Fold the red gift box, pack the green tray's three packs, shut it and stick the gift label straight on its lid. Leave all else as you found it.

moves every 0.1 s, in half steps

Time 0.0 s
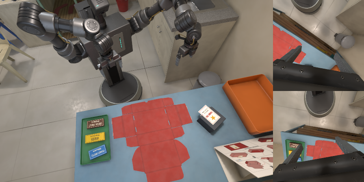C560 R452671380500600500583500555110e385585385 L566679403500600500583500555110e549607465

hold
R500496500 L500496500
R500490500e500490500 L500490500e500490500
R500480500e501478498 L500480500e500478500
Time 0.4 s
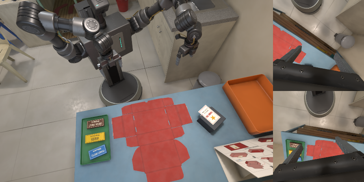C560 R452669380500600500583500555110e384585385 L566677403500600500583500555110e549607465

R500470500e501468498 L499468502e502468501
R499460502e500462500 L499460502e500462500
R499450502e498456503 L500450500e496456499
R500446500e496454505 L498446499e494452498
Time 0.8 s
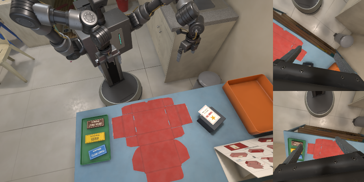C560 R452661380500600500583500555110e384577386 L566670403500600500583500555110e549599465

R498452499e499456502 L498452499e497454498
R500454500e499456502 L500454500e498456499
R500460500e500458500 L502460501e502458501
R500460500e500458500 L502460501e502458501
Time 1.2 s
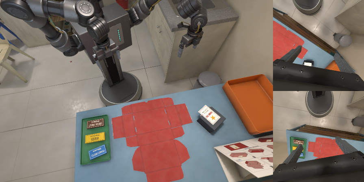C560 R452651380500600500583500555110e384568386 L566659403500600500583500555110e548589464

R500458500e500458500 L500458500e500458500
R500458500e500458500 L500456500e500458500
R499458502e500458500 L500456500e500458500
R500458500e501456498 L500458500e502458501
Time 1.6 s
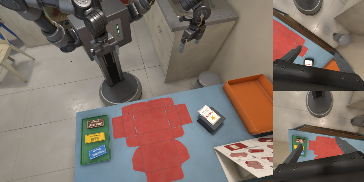C560 R452643380500600500583500555110e384559386 L566651403500600500583500555110e548580464

R500458500e500458500 L500458500e500458500
R500458500e500458500 L500460500e500458500
R500456500e500458500 L500458500e500458500
R500456500e500458500 L499456502e500458500
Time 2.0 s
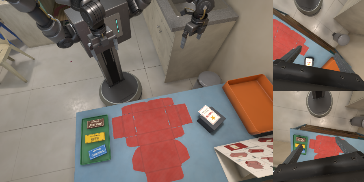C560 R452632380500600500583500555110e384550386 L566641403500600500583500555110e548571464

R500458500e500458500 L500456500e500458500
R500460500e500458500 L500458500e500458500
R500462500e501458498 L500462500e502460501
R499458502e500458500 L500460500e502458501
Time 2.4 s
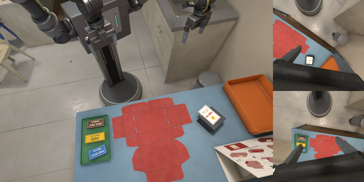C560 R452624380500600500583500555110e384541386 L566632403500600500583500555110e548563464

R499458502e500458500 L500458500e500458500
R500456500e500458500 L500456500e500458500
R500460500e501458498 L497460500e502460501
R500468500e502460494 L498468499e506462502
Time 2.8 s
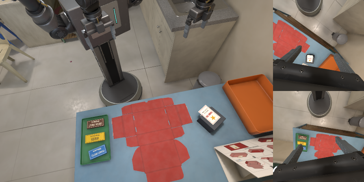C560 R452615380500600500583500555110e384532386 L566624403500600500583500555110e549554464

R500480500e502470494 L500480500e506472502
Re501486496 L500490500e504488501
Le500498500
L500498500
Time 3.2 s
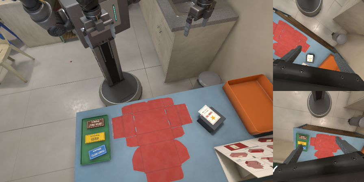C560 R452614380500600500583500555110e385528385 L566622403500600500583500555110e550550465

hold
hold
hold
R500498500 B500500506
B501500518
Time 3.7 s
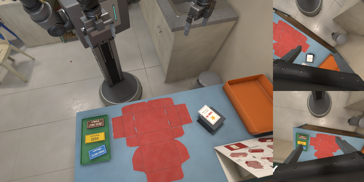C560 R453614380500600500583500556110e385528385 L566622405500600500583500556110e550550465

B503500534
L504500505 B504500548
B504500560
R504500504 B505500569
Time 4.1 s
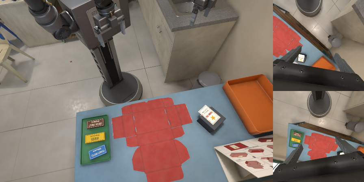C560 R468614384500600500574500568110e397528380 L576622426500600500573500568110e550550481

B505500573
B505500574
L498498501 B505500572
B505500566
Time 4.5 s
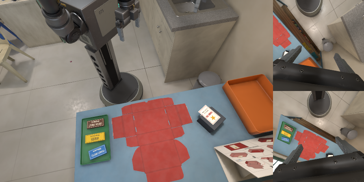C560 R487614394500600500558500582110e419528375 L584622458500600500557500582110e547550506

B504500556
L499500498 B503500544
B502500530
R496498496 L497498495 B502500514
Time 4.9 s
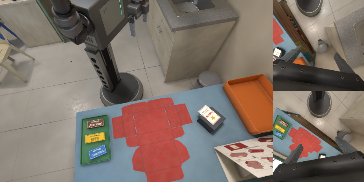C560 R496614402500600500548500588110e433528374 L585622476500600500547500588110e542550522

L497498493 B507500503
R497500495 B520500499
B535500499
B548500499
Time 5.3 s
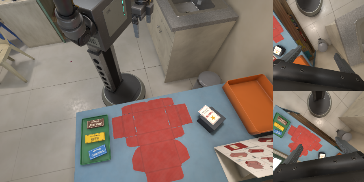C560 R503613396501600500548500588110e440528370 L592621471501600500548500588110e548550518

B556500499
B557500499
B551500499
B540500499
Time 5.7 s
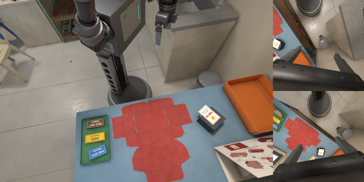C560 R526614384499600500548500588110e460528359 L615623458499600500548500588110e569550507

B525500500
B511500499
B502500492
B499500480
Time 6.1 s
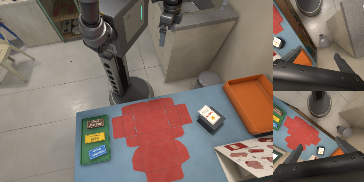C560 R527613382500600500549500587110e465528356 L618622455500600500549500587110e575550503

L499498498 B500500467
L503500492 B501500456
R501502490 L501502490 B501500447
B501500437
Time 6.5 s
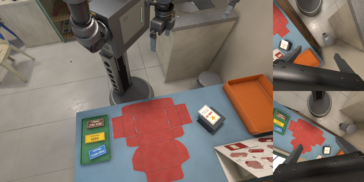C560 R518614373500600500560500580110e454528356 L617622433500600500560500580110e580550488

L497498499 B502500430
L496496501 B502500424
B501500421
B501500420
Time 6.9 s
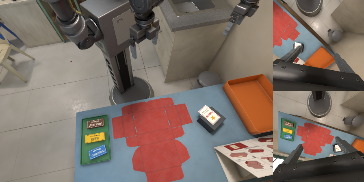C560 R499613362500600500577500564110e434528359 L610622398500600500576500564110e586550461

R499500499 B502500421
B502500422
B502500425
B502500434
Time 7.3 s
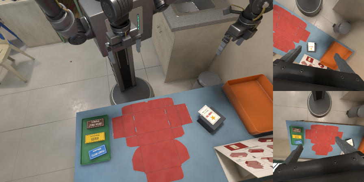C560 R479613355500600500589500546110e414528366 L595622365500600500589500546110e586550431

B501500440
B501500450
R503500504 B501500461
L503500503 B501500472
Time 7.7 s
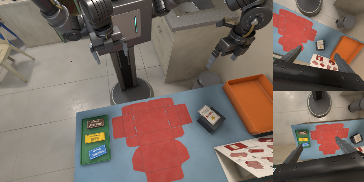C560 R466614353500600500594500533110e402528374 L582622347500600500594500533110e581550412

L503500503 B500500484
R504500502 L505500504
hold
hold
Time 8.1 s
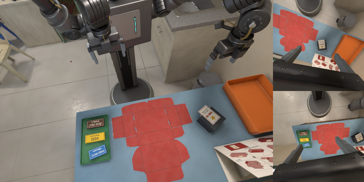C560 R464614353500600500595500531110e401528376 L580622346500600500595500531110e581550409

hold
hold
hold
hold
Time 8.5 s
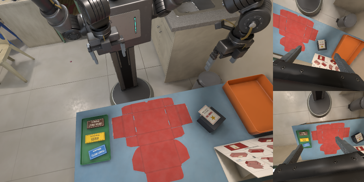C560 R464614353500600500595500531110e401528376 L580622345500600500595500532110e581550409

hold
R501528498502526501460e498520456 L491526505498526499460
R498556495502554501460e499542416 L482554508498554499460
R495582490504576501460 L476576508498576499460
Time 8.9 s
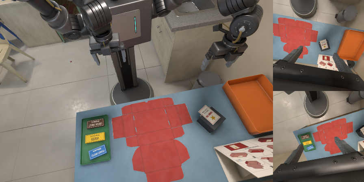C560 R464621352500600501600500506097e401533367 L578629347501600499600500506094e584552410

R497592486504584501460 L473584509498586499460
R497596490504590501460 L471588514496590500460e545546501
R496596494504594501469 L470588516496592500472e550560494
R496594494502592501500 L470586516496592500500e543558489
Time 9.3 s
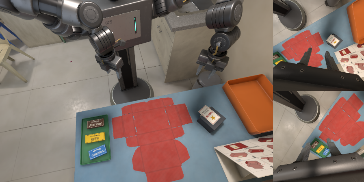C560 R464641350500600504583502444047e404543352 L572648350500600497583498444045e592561409

R497596490503592499500 L469588514496592500500e538562485
R495598490504592500500 L469588514496592499500e530558484
R494598489504594501500 L469590514496592499500e523554481
R495598490504594501500 L469588514496592500500e521560478
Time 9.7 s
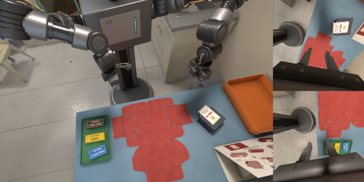C560 R463662348503600506529505405045e408555339 L565667353497600495529496405045e598573406

R497594492502592501500 L471586514496590500500e518560477
R497596492502592501500 L473588515496592499500
R497596492504592500500 L471588514496592499500
R495596490504592500500e503598449 L469588514496590499500
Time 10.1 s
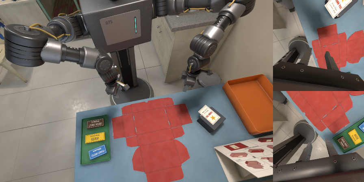C560 R462683346506600506464508407045e412571329 L560685356494600495465494407045e600585400

R494596489504594501500e503602454 L469588514496592500500e503570471
R495596490502592501500e504604463 L469588514496592500500
R497596490502592501500e498610467 L471588514496592500500e498576473
R497596492504592501500 L473590515494592498500e494578472
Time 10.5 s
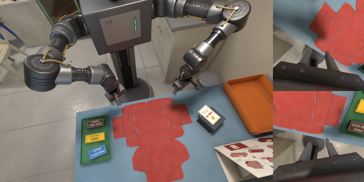C560 R461703344508600504414509450045e412593320 L553704358492600497414492450045e600599393

R497598492504586501500 L476592512496588499500
R497598492500554500500e496600488 L479592509498554499500
R497598497e490608492 L486594507497522501500e492582488
R498584499 L491582505e498582499
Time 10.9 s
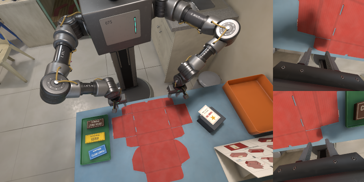C560 R460724343508600502402509481045e412615317 L549724360492600499402491481045e597616388

R500566500 L499566504e497562501
R502536501 L500536500e497536501
L500512500e501514503
hold
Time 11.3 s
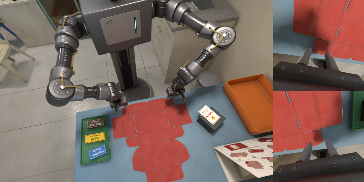C560 R461731343509600502402509480045e412624318 L549730360491600498402491481045e597625388

hold
hold
R503510497 L503512499
R504522495 L503522497
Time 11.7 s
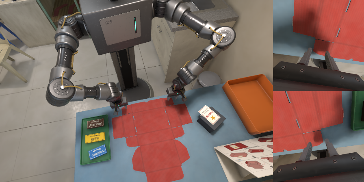C560 R461732342509600501402509480045e412624318 L550732360491600498402491481045e597625388

R502530494 L504530495
R502530494e492534503 L502530494
R501526496e488536504 L501526498
R501520498500502500500e490532505 L500520500
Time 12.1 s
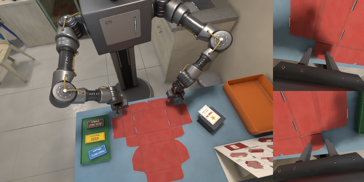C560 R461738341509600502402509480045e411631319 L550738359491600498402491481045e596629388

R500520500 L500520500
R499522502 L500522500
R500514500 L500514500
L500508500
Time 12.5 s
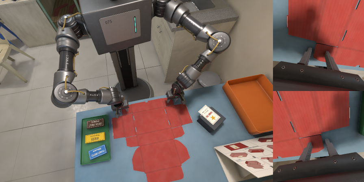C560 R461740341508600501402508481045e411634319 L550740359492600498402492481045e595632388

hold
hold
R506506502 L496506500
R510504502 L490506498
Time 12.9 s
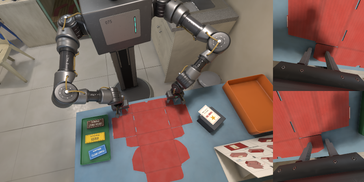C560 R462740341507600501402508481046e411634319 L550740359493600498402492481045e594632387

R517504505 L482506497
R526504506 L474504494
R520500504503500493500 L478500496499500508500
R510494502503500488500 L486496497497500512500
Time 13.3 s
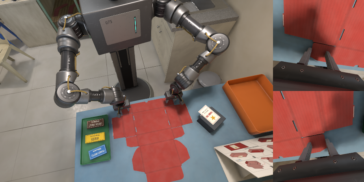C560 R464740342508600502402509481046e414634320 L548740359492600498402491480046e593632386

R510490502505500483500 L490490498497500518500
R510484502504500478500 L490484498496500522500
R510480502506500474500 L490480498494500526500
R509476504505500470500 L490478498493500529500
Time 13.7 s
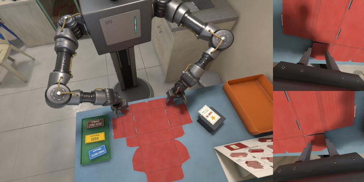C560 R464737342522598505404522481046e403635319 L548737359478598496404478481046e599632392

R511474504507500466500 L488476497491500533500
R514472503506500468500 L486474497492500531500
R518470503507500472500 L482470497493500528500
R524468505506500479500 L476468495496502522500
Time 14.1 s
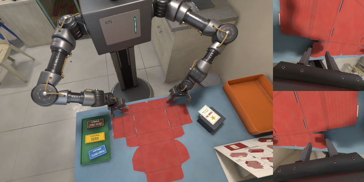C560 R464732342539592508410539482047e388635321 L547732359461592492410461482046e606631402

R534466507503500486500 L466468493e504486501
R546468509 L455470489
R559474513e542492491 L443476486
R570482515e553494491 L431484484
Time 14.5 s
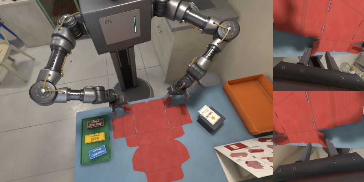C560 R469725343540592507410540483047e390631320 L542725358461592492410460482047e606627400

R578494516 L425496483
R575510517 L429512485
R570528515 L435530485
R561540513 L443542486
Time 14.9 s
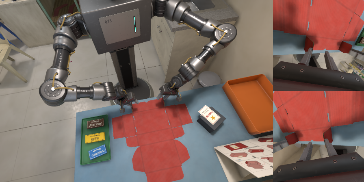C560 R485720346542590508411543482043e403629318 L527720355458591492411458483043e600626393

R549552511 L453552488
R551542507 L454540486
R536528508 L464528492
R524528510 L470530499
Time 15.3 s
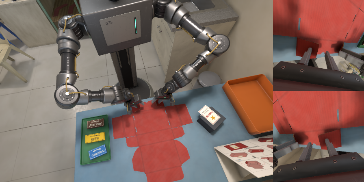C560 R493729347542590509411543483045e412637320 L520729353458590492412457482045e594635387

R517528507 L479528498
R512528503501500498500 L488528497
R506524500e507512505 L494524498e491510494
R503520499 L496520499
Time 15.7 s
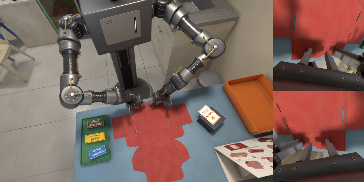C560 R495735348543590509412544483045e415642321 L516735353457590492412457483045e591639386

L498512499
R500510500
hold
hold
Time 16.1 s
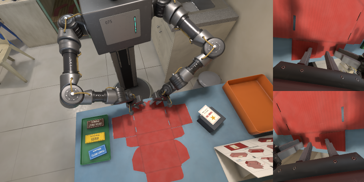C560 R495735348543590509412544483044e415642321 L516735353458590492411457483044e590639385

R502512501 L500512500
hold
R504514506500498500500 L502514505501498503500
R508512512500496500500 L506514513501496503500
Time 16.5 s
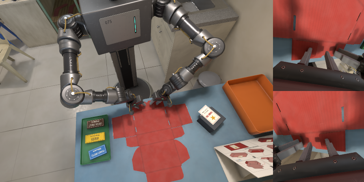C560 R495735348542590508412543482045e416642322 L516735353458590491411457482044e591639386

R511512515503494499500 L509514521501494503500
R514508518 L510508523
R513484511502498501500 L507486516503498497500
R509454499500500504500 L506454502505498493500
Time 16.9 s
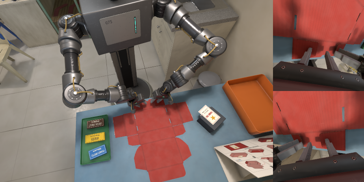C560 R497733351540591510411542480045e418641322 L518733356460591490411458480045e593638388

R502420484499500508500 L508420486504498491500
R492410471497500512500 L516408476504500489500
R481428445497500514500e501418487 L540428460503500488500e494424483
R471458420497500514500e488436491 L563458443503500486500
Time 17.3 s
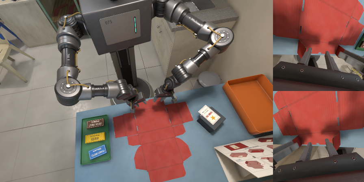C560 R495718342533594508408534479045e420626319 L524718349467594491408466478045e593624384

R463488404497500514500 L578488434505500487500
R461500398497500514500 L582500427505500487500
R458508400497498514500 L582508429503500486500
R460512400497500514500 L581510431503500486500
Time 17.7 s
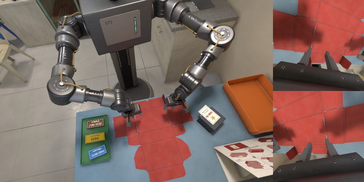C560 R486718321524597506406524478045e416620318 L541718334476597495406475478045e590619381

R463522402497500514500 L578522432503500486500
R467530403497500514500 L574530428501500486500
R471540405495500513500 L571542429503500486500
R475544406495500513500 L566546429503500486500
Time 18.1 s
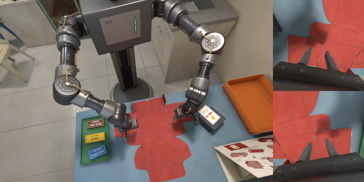C560 R479724301514599504404515478045e420621319 L556724319485599497404485477045e581622374

R477542418496500511500 L557544437501500486500
R483534435496500509500 L546534449501500487500
R489518461 L526520472
hold
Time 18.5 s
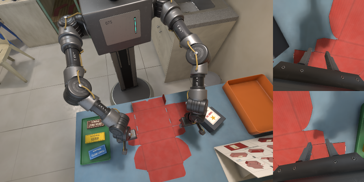C560 R476730289509600503403509477045e428627321 L564730310491600499403491477045e566630368

hold
L500500500
hold
hold
